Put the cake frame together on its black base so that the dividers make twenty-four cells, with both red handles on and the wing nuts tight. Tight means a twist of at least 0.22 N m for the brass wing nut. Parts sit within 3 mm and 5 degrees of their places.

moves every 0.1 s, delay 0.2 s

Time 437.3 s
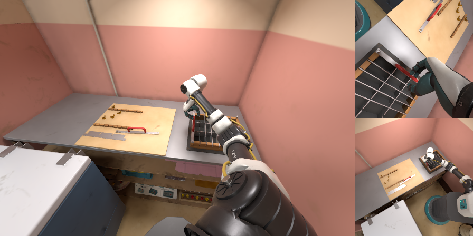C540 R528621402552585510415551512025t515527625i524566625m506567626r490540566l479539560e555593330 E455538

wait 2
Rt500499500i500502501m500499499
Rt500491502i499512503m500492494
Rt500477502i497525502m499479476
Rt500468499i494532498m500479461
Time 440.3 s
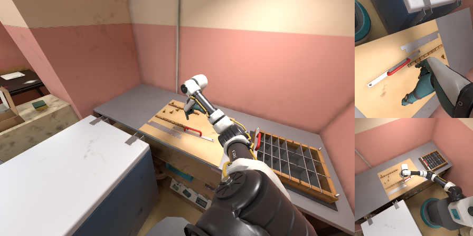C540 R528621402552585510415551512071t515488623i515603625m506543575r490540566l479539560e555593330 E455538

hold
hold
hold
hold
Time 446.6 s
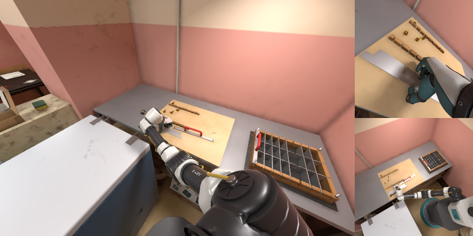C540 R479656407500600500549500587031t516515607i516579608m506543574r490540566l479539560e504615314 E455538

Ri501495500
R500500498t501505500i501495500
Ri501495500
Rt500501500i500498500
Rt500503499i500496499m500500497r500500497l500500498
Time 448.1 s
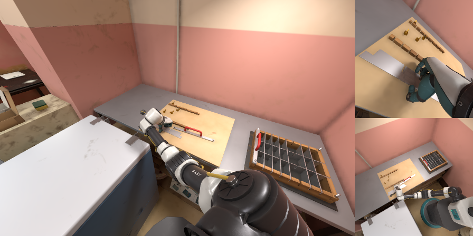C540 R479656408500600500549500587025t516519607i517574608m506544566r490541559l479540553e504615314 E455538

R500488499
R500487499r500501499l500501499
R500487498
R500487499
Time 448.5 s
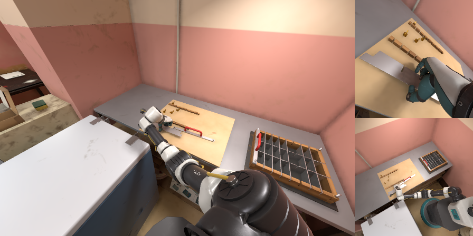C540 R479653407500600500549500587026t516519607i517574608m506545564r490541558l479541553e504615314 E455538

R501489499
R500488499
R500486499
R500486499
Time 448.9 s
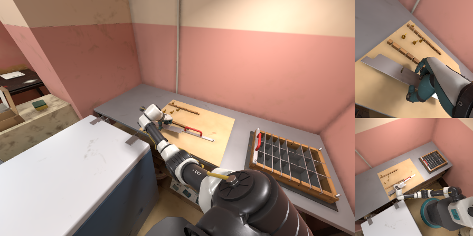C540 R479649407500600500549500587026t516519607i517574608m506545564r490542557l478541552e504614315 E455538

R500486499
R500489498
R500493498
hold
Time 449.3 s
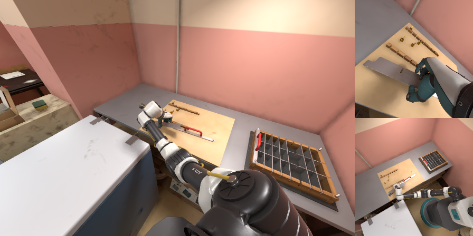C540 R479644407500600500549500587026t516519607i517574608m506545564r490542557l478541552e504614316 E455538

hold
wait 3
R506495491
R511492484
R515491481
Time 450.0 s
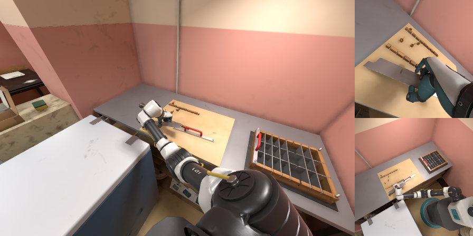C540 R479644407500600500549500587026t516519607i517574608m506545564r490542557l478541552e504613316 E455538

R515491481
R515492480
R515493479500500499500
R516494478
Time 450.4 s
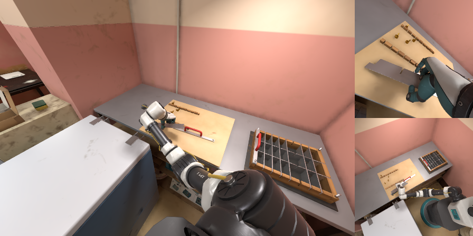C540 R485641400500600500549500587026t516519607i517574608m506545564r490542557l478541552e510618313 E455538

R517496477
R518497476500500500500
R518497476
R518497476
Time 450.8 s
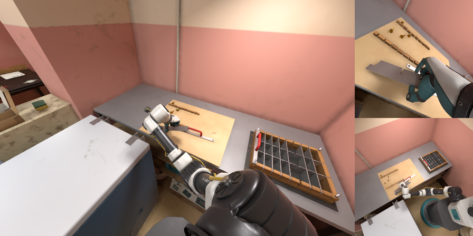C540 R492640391501600500549499587026t516519607i517574608m506545564r490542557l478541552e519623308 E455538

R518498476
R518498476
R518497476501500500500
R518497476
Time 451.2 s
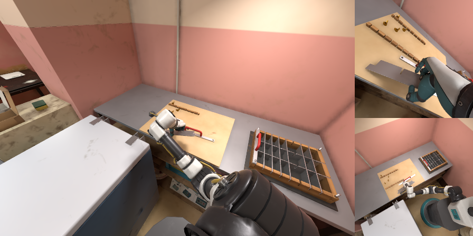C540 R499640382500600501549499587026t516519607i517574608m506545564r490542557l478541552e530627304 E455538

R518498475
R518498476
R517498477
R518498476500500499500
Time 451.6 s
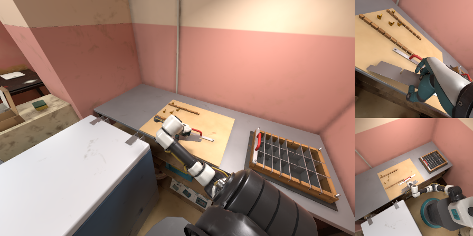C540 R506639372500600502549498587026t516519607i517574608m506545564r490542557l478541552e542628299 E455538

R516498477
R510498485
R503498494
hold
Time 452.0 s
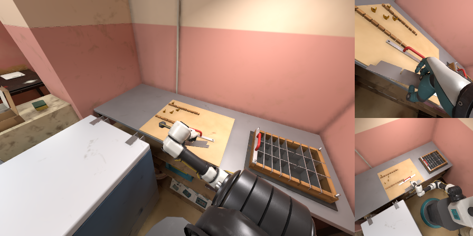C540 R513639364501600502549498587026t516519607i517574608m506545564r490542557l478541552e556626295 E455538

hold
hold
hold
R498499500
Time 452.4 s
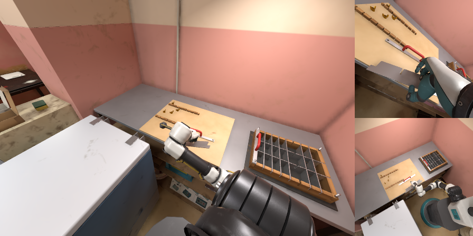C540 R514639363501600502549498587026t516519607i517574608m506545564r490542557l478541552e558625295 E455538

hold
hold
hold
hold
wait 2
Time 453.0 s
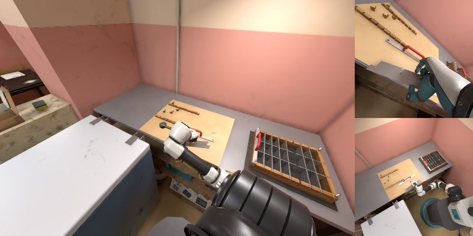C540 R514639363501600502549498587026t516519607i517574608m506545564r490542557l478541552e557626295 E455538

R498503499
R498508499
R499512499
R499511500
R499511499
R498511499
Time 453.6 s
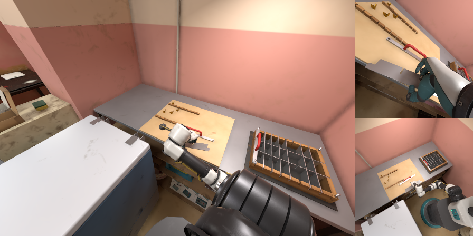C540 R513642363501600502549498587026t516519607i517574608m506545564r490542557l478541552e557627293 E455538

R498511499500499500500
R498511500
R499511499
R499511499
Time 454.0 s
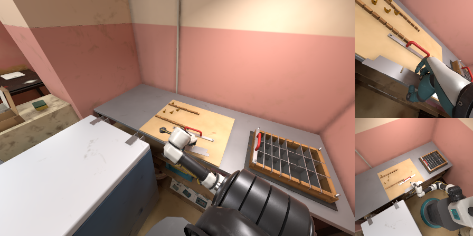C540 R513648363501600502549498587026t516519607i517574608m506545564r490542557l478541552e556628290 E455538

R499509499
R499507500499500501500
R499506499
R499505499500500500500t500503499i500497499
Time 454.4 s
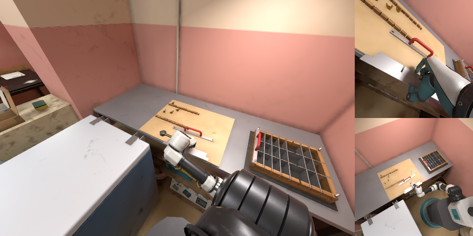C540 R513653363501600502548498588026t516519607i517574608m506545564r490542557l478541552e555630287 E455538

R499503499t500501500i500499500
Rt500499500i500501500
Rt499497501i500503500
Rt499495503i500505500
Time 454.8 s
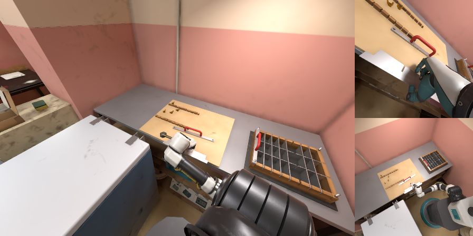C540 R513655363500600501548499588026t516519607i517574608m506545564r490542557l478541552e555630286 E455538

Rt499497501i499505501m500499504r500499504l500500502
Rt500499500m500499507l501498505
Ri499501500m500499507
Rm500500505r500500502l500500503
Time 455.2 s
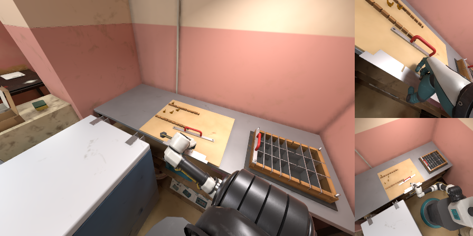C540 R513655363500600501548499587032t515515609i516578609m506544565r490542558l478541552e555630286 E455538

Rm500500503r500500502l500500502
Rr500500502
Rr500500502l500500501
Rr500500502l500500501
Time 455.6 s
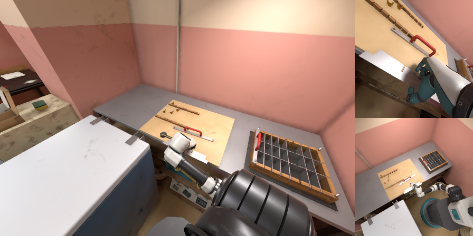C540 R513655363501600501548499587032t516515608i516579609m506543574r490541563l478540558e555630286 E455538

hold
R499496499
R499492499r500499501l501499501
R499484500
R499476500
R499470500
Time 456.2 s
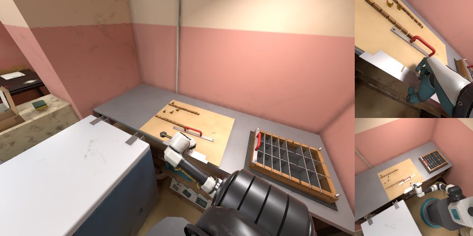C540 R513654363501600501548499587032t516515608i516579609m506543574r490541565l479539559e555630286 E455538

R499467499
R499473499
R499485499
hold
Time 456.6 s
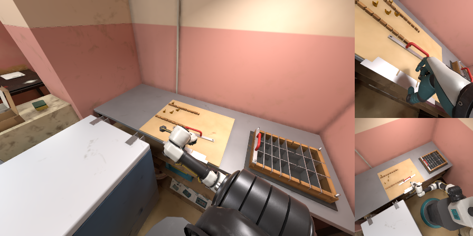C540 R513642363500600501548499588032t516515608i516579609m506543574r490540566l479539560e557626294 E455538

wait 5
Rt500499501i500501502m500500501
Rt501495507i501507509m499501512
Rt503487514i502516515m499514535
Rt499479513i506521512m499537546
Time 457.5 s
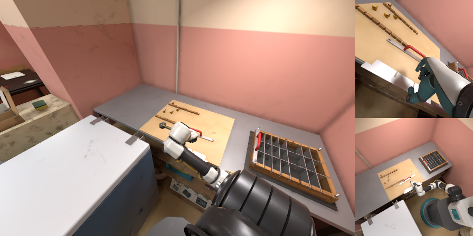C540 R513640363501600501548499588032t516515609i515580609m506543574r490540566l479539560e557626295 E455538

Rt498481507i506514506m501557535
Rt500488501i503508500m501543514
Rt500494499i503503500m501527502
hold
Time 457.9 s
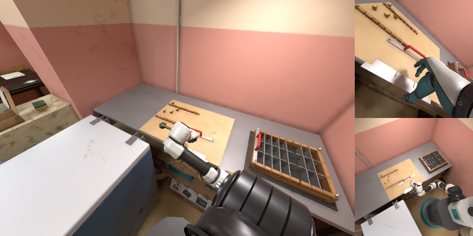C540 R513640363501600501548499588083t516494624i521603625m505579624r490540566l479539560e557626295 E455538

hold
hold
hold
B500505498
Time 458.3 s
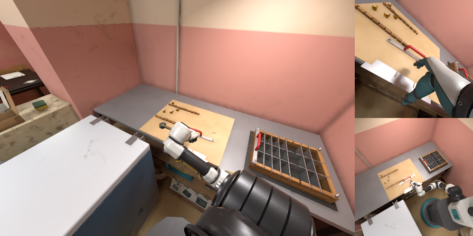C540 R513640363501600501548499588096t516488623i524606624m506606626r490540566l479539560e557626295 E455538

B500517493
B500532486
B499544481
B499554477
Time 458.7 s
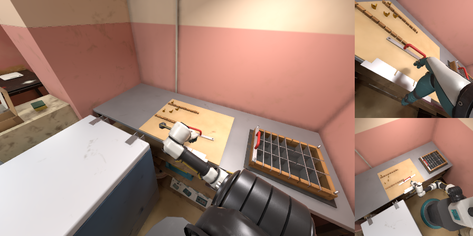C540 R512641362500600500548500588096t516488623i524606624m506606626r490540566l479539560e556626294 E454538

B500558475
B500557475
B500551478
R501501503 B500540483
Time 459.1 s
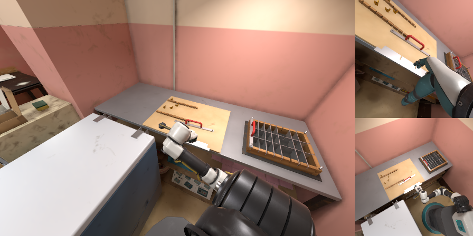C539 R513640363500600501548499588096t516488623i524606624m506606626r490540566l479539560e557627298 E455538

B500526489
B500511495
hold
hold
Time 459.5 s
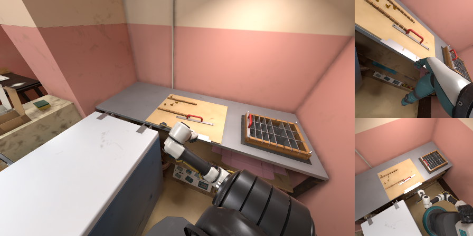C539 R514640365501600501548498588096t516488623i524606624m506606626r490540566l479539560e560625297 E455538

hold
hold
hold
hold
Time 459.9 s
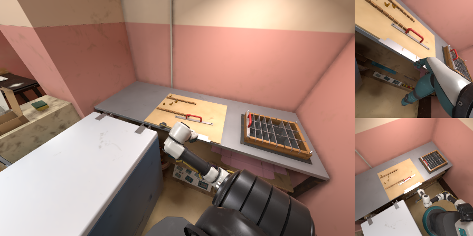C540 R513640363500600501548499588096t516488623i524606624m506606626r490540566l479539560e557625294 E455538

hold
hold
hold
hold
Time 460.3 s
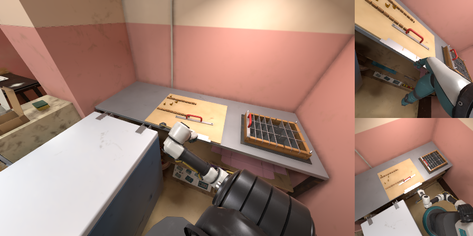C539 R513640364501600501548499587096t516488623i524606624m506606626r490540566l479539560e557626295 E455538

R499499505507499497500t499510501i500486501m500490499
R499500511514497494500t499512501i500484501m500488499
R500501513518496491500t500515501i500487500m500488500
R501500513518496491500t500512500i500489500m500487500
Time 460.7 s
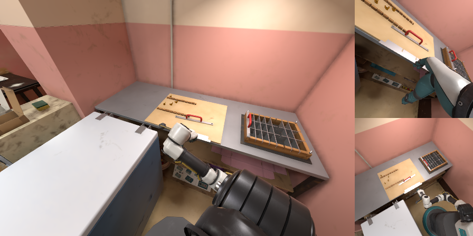C540 R513640365503600507547493588090t515494624i524596626m506600625r490540566l479539560e556627293 E455538

R501501514518497491500t500513500i500487500m500488500
R501501514518497492500t500513500i500488500m500488500
R501502514518497492500t500512500i500488500m500488500
R501502514518496492500t500510500i500488500m500488500
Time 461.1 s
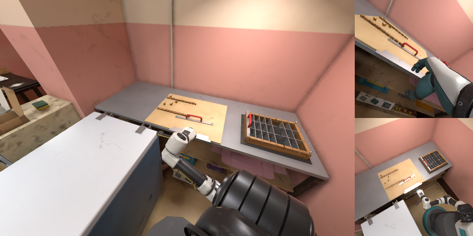C539 R514641372514594532540465585057t515510624i524580625m506584625r490540566l479539560e552631285 E455538

R501502514518496492500t500509500i500495500m500488500
R501502513516496492500t500508500i500496500m500495500
R500500508510498495500t500503500i500498500m500496500
R499499503t500499500i500499500m501500500
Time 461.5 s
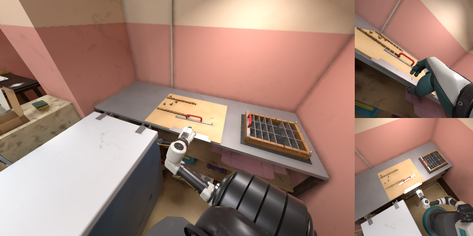C540 R515641379522581555531441575031t515523625i524569625m506569625r490540566l479539560e553632280 E455538

R499498500501500500500t500504499i500497499m500497499r500500499l500500499
R499499499t500501500i500499500m500501500r500500501l500501500
Rt500504499i500498500m500498500r500500499l500500499
Rt500506499i500497500m500497500r500500497l500500497
Rt500499500i500501500m500501500r500500501l500500501
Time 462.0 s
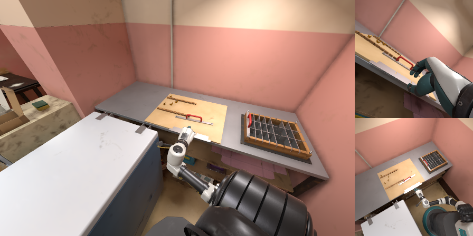C540 R515642381524577560528436571025t515527624i524566625m506567625r490540566l479539559e554632279 E455538

Rt500498500m500501500r500500502l500500501
Rt500497501r500500502
hold
hold
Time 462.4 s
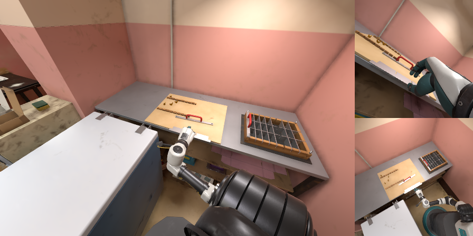C540 R515642381524577560528436571025t515527624i524566625m506566625r490540566l479539559e554632279 E455538

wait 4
R500503500508500497500
R500508501515500494500
R500513500518500493500
R500512501518500493500
R500512501518500493500
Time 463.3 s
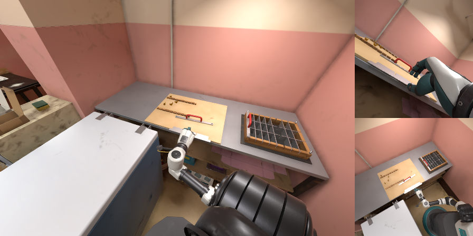C540 R516644382528567569525426562025t515527624i524566625m506566625r490540566l479539559e553633277 E455538

R500512502519499493500
R500512502519499493500
R501512503518500493500
R501512504518500493500
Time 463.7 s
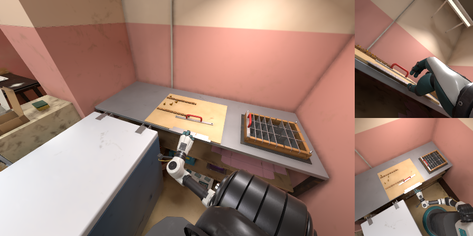C539 R516648383533543584516410540025t515527624i524566625m506566625r490540566l479539559e551634277 E455538

R502512507516500493500
R504508511510500496500
R505504514504500498500
R505501512
